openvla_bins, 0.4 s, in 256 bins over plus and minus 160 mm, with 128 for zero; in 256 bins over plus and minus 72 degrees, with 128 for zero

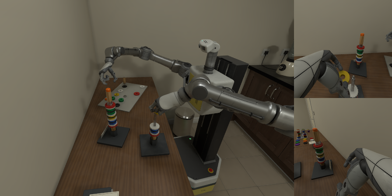R -253 -103 1023, 34 93 16, -69 36 -62, 33, tips 14 17 125, 16 85 125, 7 47 80, -11 44 71. L 58 57 716, -22 49 84, 92 -19 35, 22, tips 15 -24 123, 17 -77 123, 7 -49 68, -11 -47 60. Base. Camera 710, 2 -85 -52

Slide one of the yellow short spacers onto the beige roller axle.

120 132 188 128 126 127 68 128 130 128 128 126 127 128 128 128 128 128 128 118 117 147 128 128 128 18 128 128 128 128 128 128 128 128 128 128 128 128 128 128 128
